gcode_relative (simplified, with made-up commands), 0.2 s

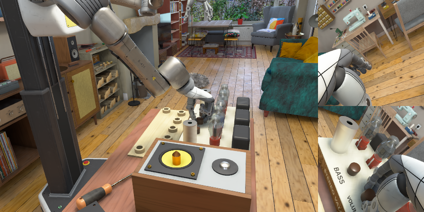R 667 -300 73, 0 0 -100, 94 35 0, 20, tips 15 30 134, 26 66 135, 7 67 135, -11 47 60. L 677 167 397, 0 0 -100, -100 0 0, 104, tips 9 10 133, 25 -112 135, 7 -113 135, -11 -113 131. Camera 607 -1113 488, -11 91 -40, 99 9 -5

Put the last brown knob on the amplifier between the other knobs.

T1 G91 G1 X0.2 Y-0.1 Z1.3 A0.0 B0.0 C0.0 S20.9
T1 M100 (thumb) -0.1 -1.4 -0.8
T1 M100 (index) -1.0 1.1 0.1
T1 M100 (middle) 1.0 1.1 0.1
